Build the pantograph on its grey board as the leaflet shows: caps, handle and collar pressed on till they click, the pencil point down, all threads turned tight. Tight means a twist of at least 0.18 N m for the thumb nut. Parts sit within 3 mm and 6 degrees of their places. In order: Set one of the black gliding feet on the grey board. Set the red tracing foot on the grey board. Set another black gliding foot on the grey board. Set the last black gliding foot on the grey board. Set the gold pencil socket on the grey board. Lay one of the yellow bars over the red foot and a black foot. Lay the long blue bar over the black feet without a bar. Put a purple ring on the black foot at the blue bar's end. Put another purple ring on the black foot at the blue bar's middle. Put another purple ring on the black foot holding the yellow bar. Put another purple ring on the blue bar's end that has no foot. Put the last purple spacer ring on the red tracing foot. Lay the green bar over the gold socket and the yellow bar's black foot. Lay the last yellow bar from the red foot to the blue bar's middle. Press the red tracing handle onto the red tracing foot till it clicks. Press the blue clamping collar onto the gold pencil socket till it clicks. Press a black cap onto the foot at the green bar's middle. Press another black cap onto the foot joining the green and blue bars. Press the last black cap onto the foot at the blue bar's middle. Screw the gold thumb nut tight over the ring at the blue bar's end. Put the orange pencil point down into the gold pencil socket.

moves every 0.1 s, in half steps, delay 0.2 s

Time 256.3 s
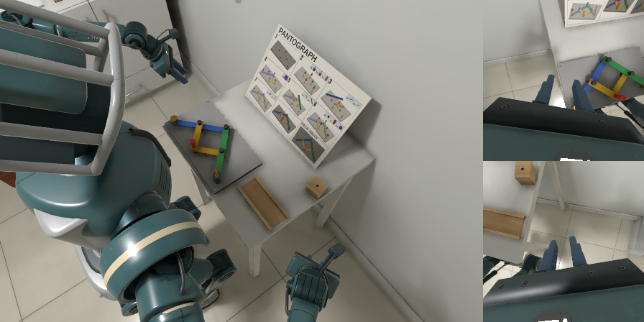C560 R542707291525586543587500450025e498627207 L445692444550587508517500401036e345628427

hold
hold
hold
hold
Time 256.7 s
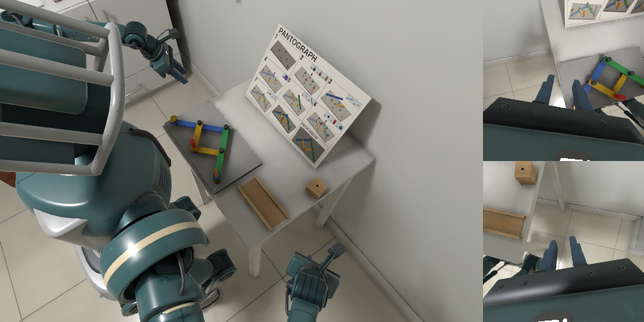C560 R542707291525586543587500450025e498627207 L445692444549587508517500401036e345628427

done
